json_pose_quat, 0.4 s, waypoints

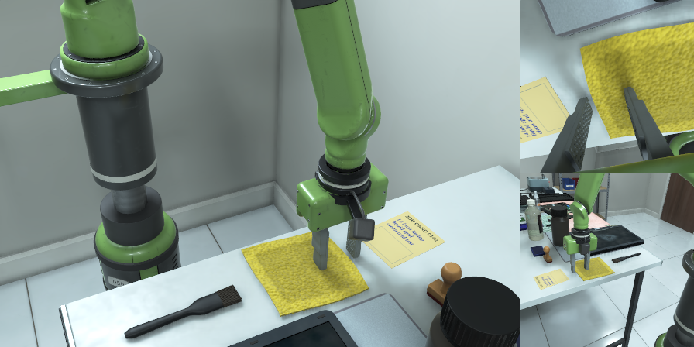R 360 211 5, 0 3 -100, -1 -100 -3, 42. Camera 822 -128 572, -72 34 -60, 42 91 1
{"arm": {"position": [0.360, 0.211, 0.005], "rotation": [0.017, -1.000, 0.005, 0.001], "gripper": 0.042}}

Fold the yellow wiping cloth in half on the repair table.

{"arm": {"position": [0.364, 0.209, 0.000], "rotation": [-0.037, -0.999, 0.003, 0.001], "gripper": 0.028}}
